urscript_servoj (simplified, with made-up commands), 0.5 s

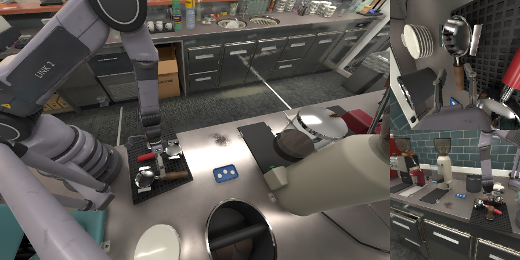R joints 41 56 135 -96 39 89, 122 -270 80, -48 -41 -77, 33 73 -60, 40. Camera 43 -463 557, 51 30 -81, 50 -86 0
servoj([0.7118, 0.9843, 2.3617, -1.6695, 0.6847, 1.5464])
rq_move(144)

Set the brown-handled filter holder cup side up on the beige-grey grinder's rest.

servoj([0.7242, 1.0082, 2.2969, -1.5216, 0.6622, 1.4903])
